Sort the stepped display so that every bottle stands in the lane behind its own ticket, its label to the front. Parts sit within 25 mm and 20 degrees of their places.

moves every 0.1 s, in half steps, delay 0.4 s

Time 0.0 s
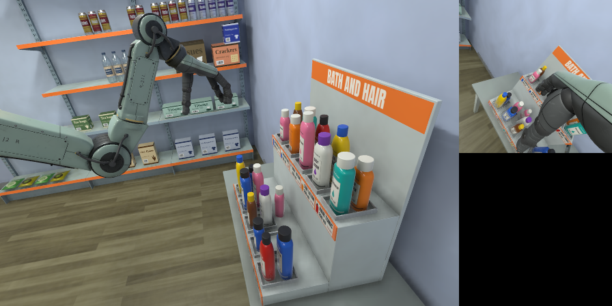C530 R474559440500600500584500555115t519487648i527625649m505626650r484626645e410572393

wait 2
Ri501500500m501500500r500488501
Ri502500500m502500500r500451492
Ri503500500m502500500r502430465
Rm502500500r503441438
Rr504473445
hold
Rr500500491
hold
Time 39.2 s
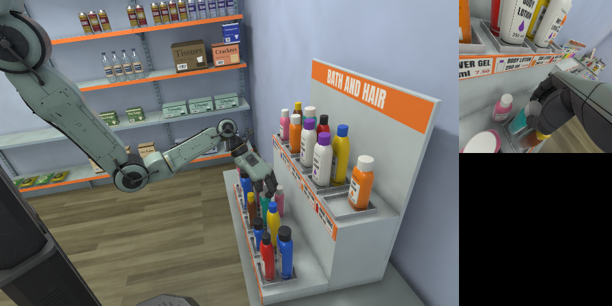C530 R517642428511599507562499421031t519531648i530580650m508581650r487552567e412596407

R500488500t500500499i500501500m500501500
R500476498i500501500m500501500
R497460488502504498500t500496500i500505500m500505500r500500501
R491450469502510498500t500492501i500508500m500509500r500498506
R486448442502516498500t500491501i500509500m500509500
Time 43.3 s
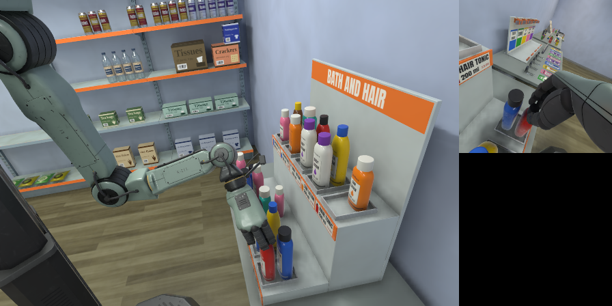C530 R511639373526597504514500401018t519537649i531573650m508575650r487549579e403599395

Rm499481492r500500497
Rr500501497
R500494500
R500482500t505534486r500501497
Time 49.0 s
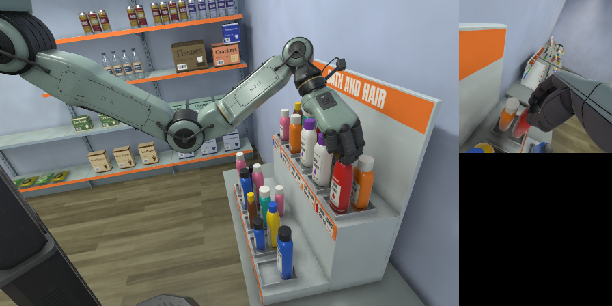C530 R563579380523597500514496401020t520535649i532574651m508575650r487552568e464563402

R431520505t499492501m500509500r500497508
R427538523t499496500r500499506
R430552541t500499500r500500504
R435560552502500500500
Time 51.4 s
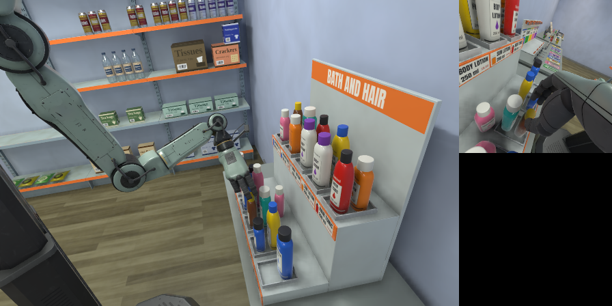C530 R503638427526596503514499401045t520524648i531588650m508588650r487548580e408597408

R500526498t500506500i500494500m500493500
R500530500t500509500i500491500m500490500
R500526500t500510500i500490500m500489500
R500520500t500510500i500489500m500489500
R498512500t500509500i500490500m500495500
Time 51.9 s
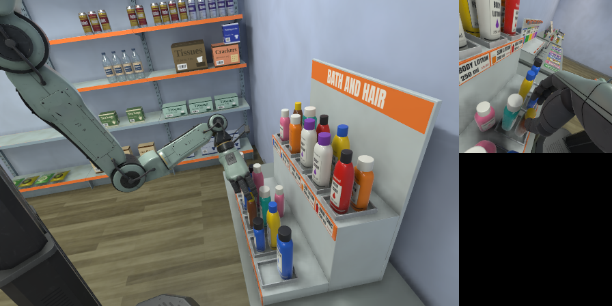C530 R503640427526596503514500401041t520526648i531586650m508586650r487548580e408597408

Rt500497500i499496500m500500499
Rt500506498i499498499m500495498r500500499
Rt502520493i498492496m500488495r500500497
Rt503533488i498487495m499484494r500500496
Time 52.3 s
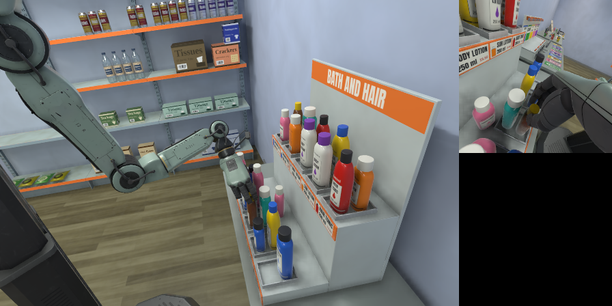C530 R503645427526596503514500401019t520536649i531574650m508574651r487548580e408597408

Rt502526491i498489496m499488495
R500500500t502527490m499487494r500500497
Rt503531488i497486495m499484493r500500497
R500492500r500500497
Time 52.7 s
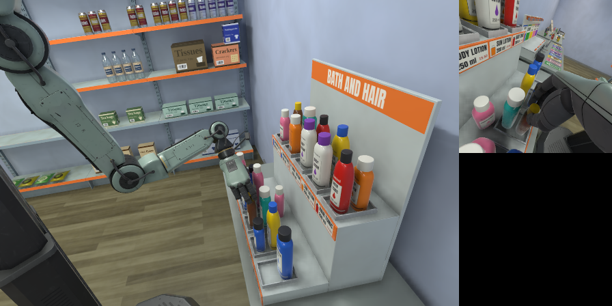C530 R503646426526596503514500401017t520536648i531572649m508573650r487549578e408597408

R500482498t503532487i497485494m500483492r500501497
R500472498r500501497
R495468493500500502500
R484474480t503534486i498484494m499482492r500501497
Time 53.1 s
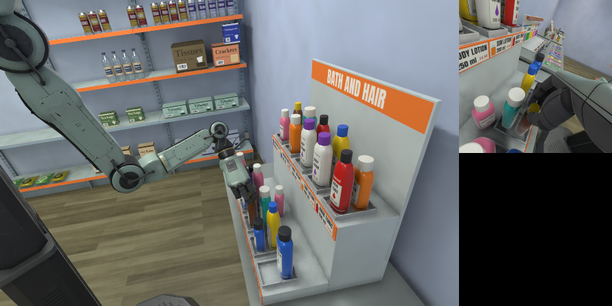C530 R503646427526597503514500401016t520538648i531572649m507573650r487549574e408597408

R474482463500500502500r500501497
R464486442500500504500m498482491
R459486426499500506500r500501498
R467490410499500506500
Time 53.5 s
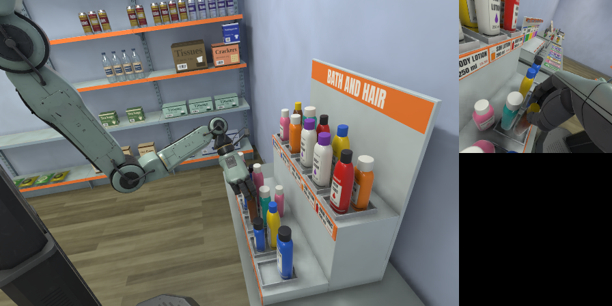C530 R502640425525597504514500401016t520538648i530573649m509573650r487550571e407597407

R481494404
R498496399498502502500
R516498401
R537500407496500498500
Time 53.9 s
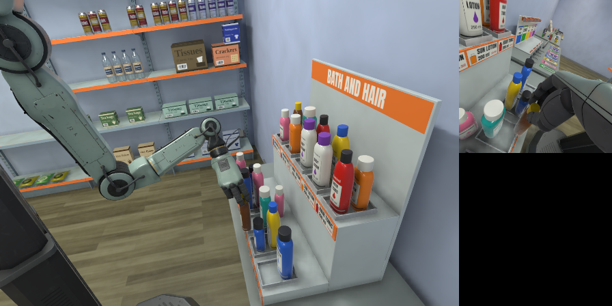C530 R495637411522598504515501401015t520538648i531572649m507573650r487551567e397600399

R553502415
R557502427498500496500
R558502441
R548502459498502496500
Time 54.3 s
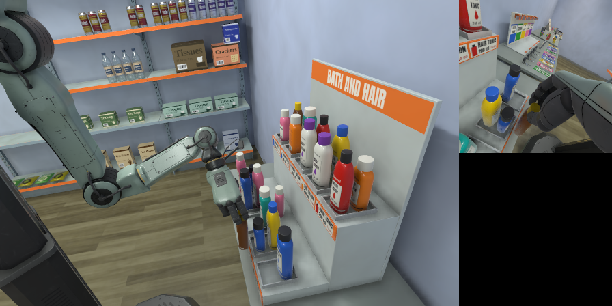C530 R496637389520598504514501401015t520538648i531572649m507573650r487551567e395600396

R535502473t502533486
R519506488498500496500
R506510499
R500508502
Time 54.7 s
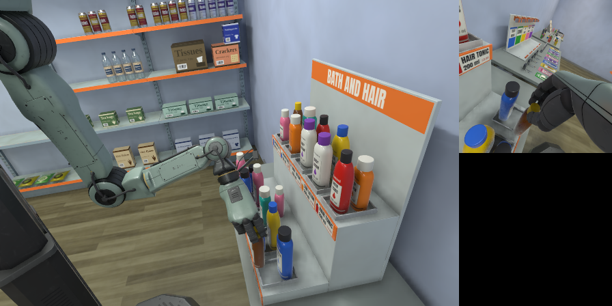C530 R508637375522597503514500401015t520538648i531572649m507573650r487551567e403599395

hold
hold
hold
hold
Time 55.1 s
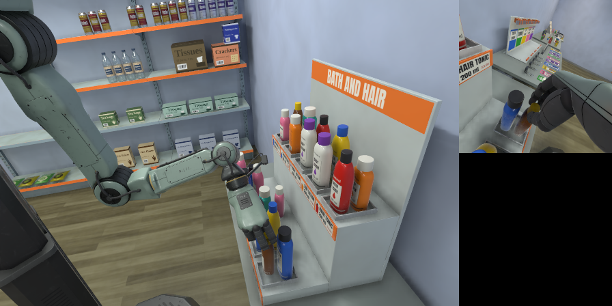C530 R512639372524597503514499401015t520538648i531572649m507573650r487551567e404599395

R500500500
hold
R502498500
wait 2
R498516502498500500500
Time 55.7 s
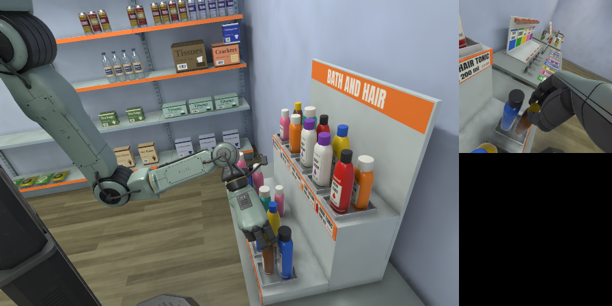C530 R512639372524597502514499401015t520538648i531572649m507573650r487551567e404599395

R496532502496500498500t501533487i497484494
R492532501
R490522499
R494510499
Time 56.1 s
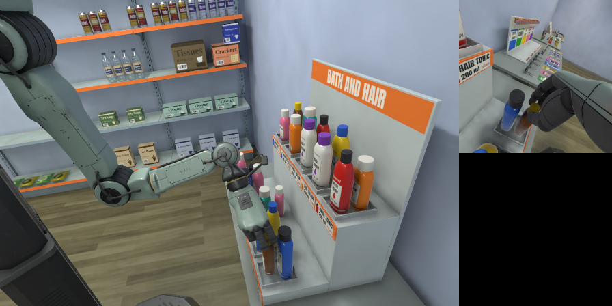C530 R512640372524597502514499401015t520538648i531572649m507573650r487551567e405599395

R496504500
hold
hold
R500504500t501525491i497488496m500486494
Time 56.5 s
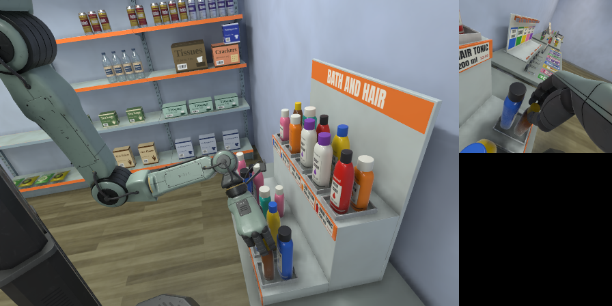C530 R511646372525597501514497401015t520538648i531572649m507573650r487551567e402599395

Rt500509498i499496499m500495498
R498502500t500499500i501500500m500501500
R498500500i501500500
R500490500i500501500m500501500
R502474502t500500499i499501500m500501500
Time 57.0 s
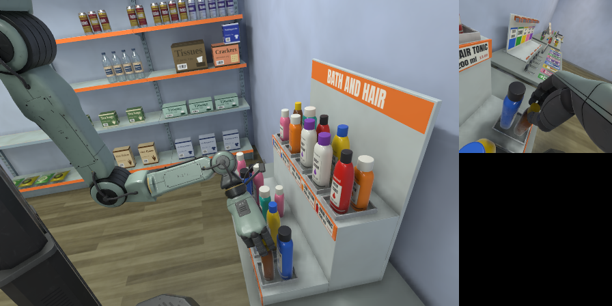C530 R511646372526597501514497401016t520538648i531573649m507573650r487551567e402599395

R505446511500498500500t500498500i499503500m500503500
R510424521t500494500i500507500m500507500r500499504
R521416536500496500500t500491501i500510500m501510500r500498506
R531416549498494500500t500490501i500512500m501511500r500499506
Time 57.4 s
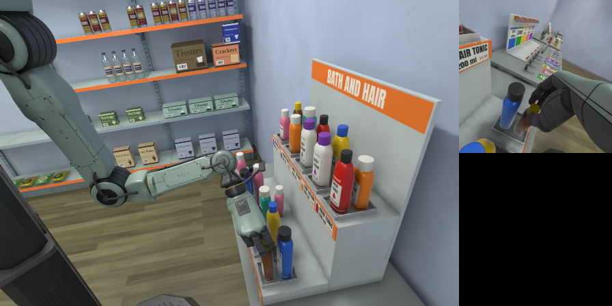C530 R511643372525597501514497401020t520536648i531574650m507575650r487551567e402599395

R538420558498494500500t500489500i500512500m501511499r500499507
R540424562500494500500t500490500i500510500m500510500r500499506
R542428564500494498500m500506500r500499505
R544428565500494498500
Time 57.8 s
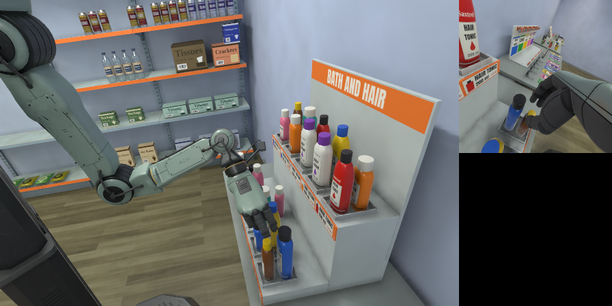C530 R515625380526597501517496402038t520527649i531584650m508585650r487550572e409598397

R544430567500494500500
R543432569500492500500r500500501
R546434567500492500500
R546434567500494498500
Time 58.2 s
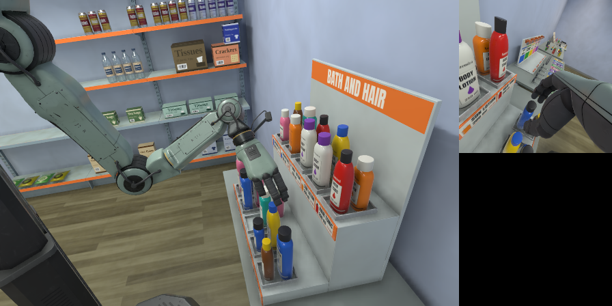C530 R524609394527596501521495402057t519518649i531594650m508595650r487548579e422593403

R543434569500492498500
R543434569500492498500
R545436569500494500500
R547438571502494500500
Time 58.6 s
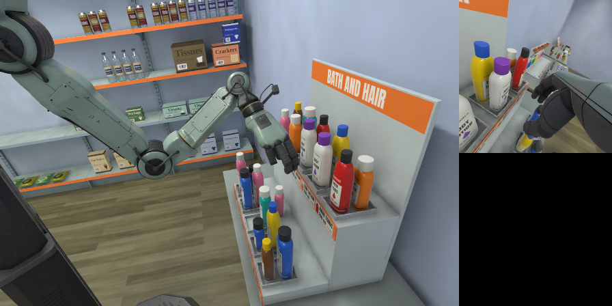C530 R533594409527596502526495404058t519517649i531594650m508595650r487548580e436585412

R547442575502492500500
R547446577502492500500
R548458581502494500500
R550470585504494500500
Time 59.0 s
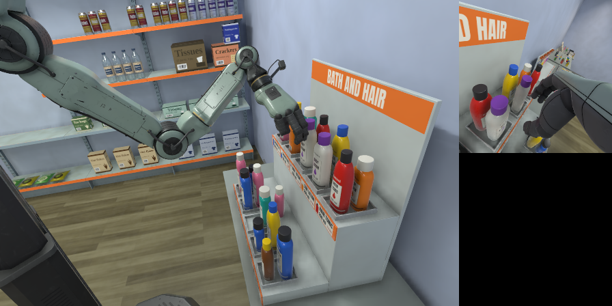C530 R543580425527596504531495405058t519517649i531594650m508595650r487548580e448574422

R550488587504494500500
R550500585504494500500
R545510577504494500500
R536516562504496500500
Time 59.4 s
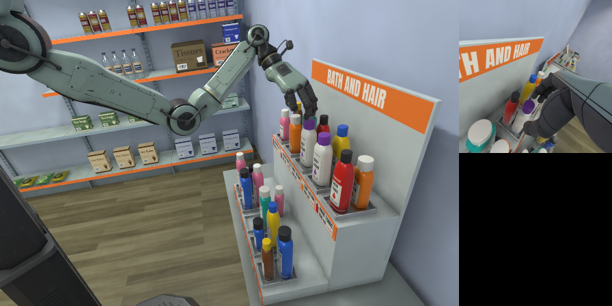C530 R554571443526596506536496407058t519517649i531594650m508595650r487548580e458560432

R522520540504498500500
R510518517
R504514502
hold
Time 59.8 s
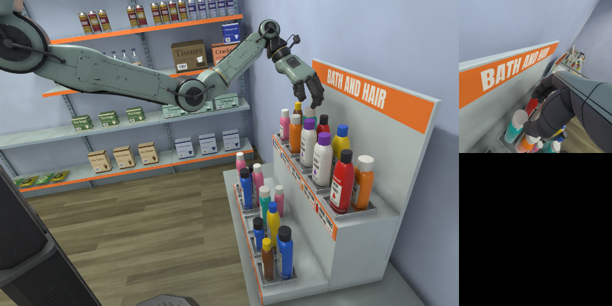C530 R563572460524597509539499408058t519517649i531594650m508595650r487548580e464545440

hold
R500500500
Rt500502500i500499500m500499500
R500512500t500505500i500495500m500495500
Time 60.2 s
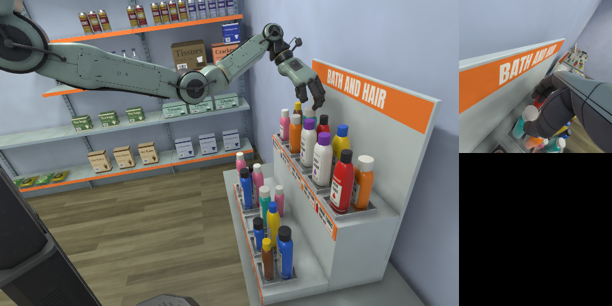C530 R565575463524597510539500408058t519517649i531594650m508595650r487548580e464544441

R500524500t500508500i500492500m500492500
R500530500t500510500i500490500m500490500
R500528500t500511500i500489500m500489500
R500520500t500510500i500490500m500489500
R500512500t500508500i500495500m501500500
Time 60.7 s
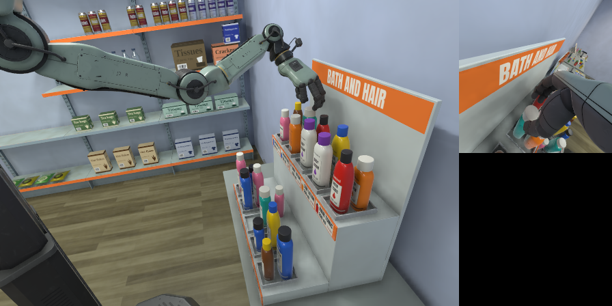C530 R565577463524597510539500408052t520520649i531591650m508592650r487548580e464545441

Rt501510498i499496499m500495498r500500499
Rt502524493i498489497m500489495r500500496
R500506502t503533487i497483494m499482492
Rt503532488m499483493r500500496
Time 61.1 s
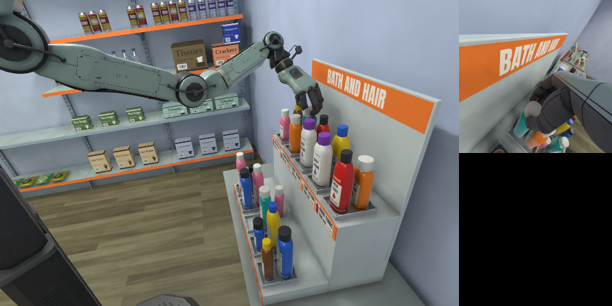C530 R565581463524597510539500408033t520529649i532581650m508581651r487548580e463546440

Rt503534487i497480494m499480493r500500497
Rt504535487r500500497
Rr500500497
R500496502r500501497
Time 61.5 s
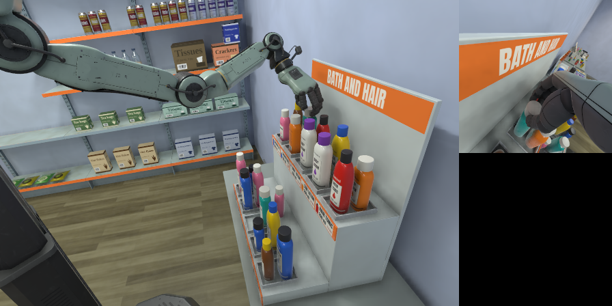C530 R565582463524597510539500408029t520532648i531580650m508581649r487549576e463546440

R500484502t503533489i497483495m499482494r500501497
R502460500502498500500t503531489m499484494r500501497
R504436496500496498500t503529490i498485495m499485494r500501497
R505414490498494498500t502527492i498486496m500486495
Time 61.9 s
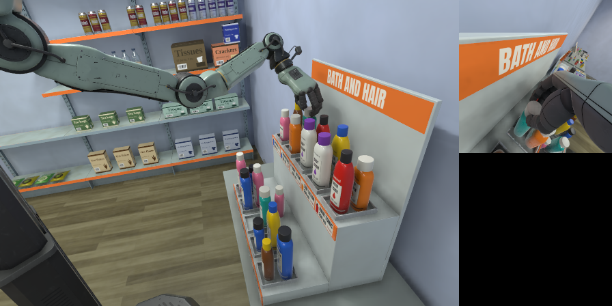C530 R565582463524597510539500408029t520532648i531580650m508580650r487549572e463546440

R505402486498490496500t502526492r500502499
R502394480499486494500t502525492i498487496m500487495
R494398475497482494500t502525493i498487497
R480406474495480491500
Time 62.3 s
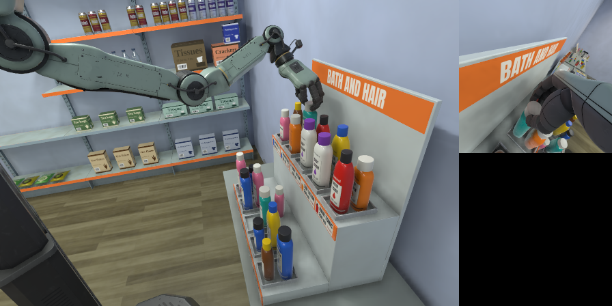C530 R565572463524596510541499409029t520532648i531580650m507580650r487550568e465543441

R466418475495480491500t502526492i498486496
R450440477495482491500
R436460480495482493500
R424484480494482495500
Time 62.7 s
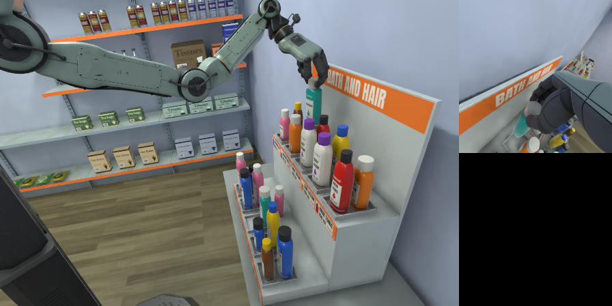C530 R565550458527595512552496414030t520531649i531580650m508580650r487552568e466543439

R416502480495484493500
R415522482496486496500
R421542486496488498500
R431564487498492500500
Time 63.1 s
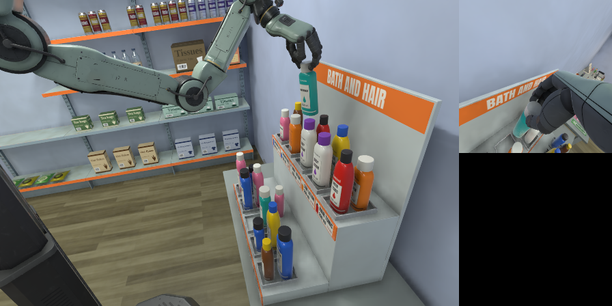C530 R554538453532594513563489423030t520531649i531579650m508580650r487552568e461553437

R441582486502496502500
R445592485501498506500
R448594481501502508500
R446590479503504508500
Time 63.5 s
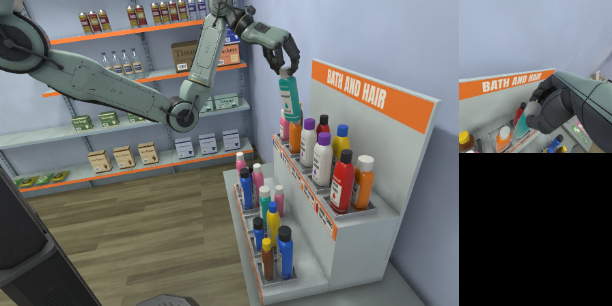C530 R536544449534593513570484430030t520531649i531579650m508580650r487552568e448569432

R442586478503506508500
R440584476503508508500
R438582476501508508500
R436580474501510508500
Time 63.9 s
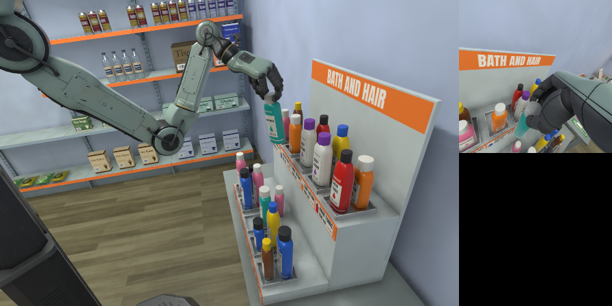C530 R524564445531594515571488430030t520531649i531579650m508580650r487552568e434583424

R436580474501514508500
R444580472501516508500
R456584474501518508500
R475588473501520508500
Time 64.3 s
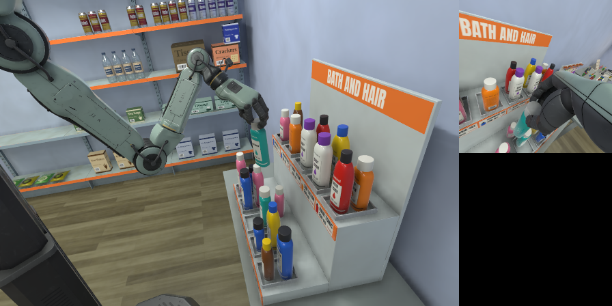C530 R511583439526595515567493426030t520531649i531579650m508580650r487552568e418593415

R495596473499522506500
R509598475500522504500
R518598478500520502500
R520588482500516502500
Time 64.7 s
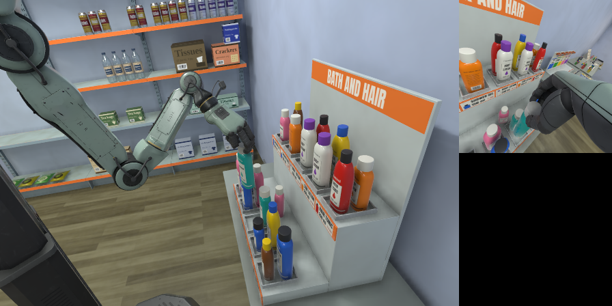C530 R499602433523596514557498418030t520531649i531579650m508580650r487552568e406597407

R517574490500512500500
R512554497500508498500
R506534499
R500518500
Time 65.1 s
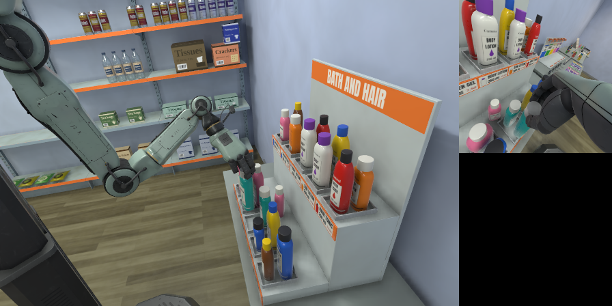C530 R502624428522597510544499410030t520531649i531579650m508580650r487552568e403598405

R498506500t501527492
hold
hold
R500514500500500498500
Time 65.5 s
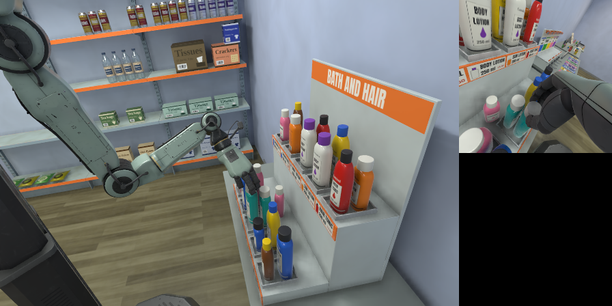C530 R504635427523597509539499408030t520531649i531579650m508580650r487552568e403598404

R500528498498500496500
R498528498
R498522500
hold
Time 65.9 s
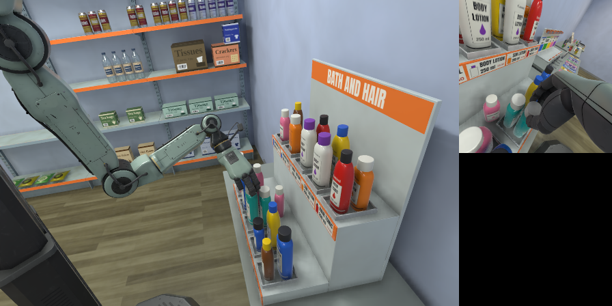C530 R504636427523597509539499408030t519531649i531579650m508580650r487552568e403598404

R498504500
hold
Rt503528491m500486495
R500506502t502521494i499490497m500489496
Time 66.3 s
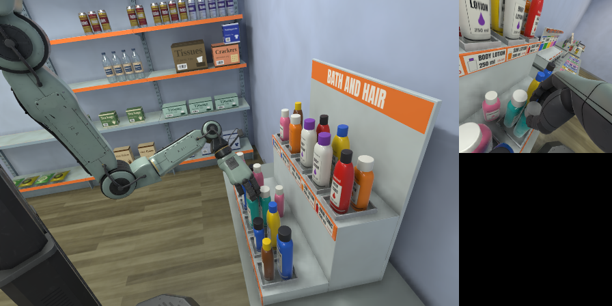C530 R504641427525597508539498408030t519531648i531579650m508580650r487552568e402599404

Rt500507499i500496499m500496499
R498504500t499500500i499500500m499500500
Rt500499500i499501500m500501500
R500502500
R500492502t500499500i500501500m500501500
R498480500t500498500i500502500m500502500
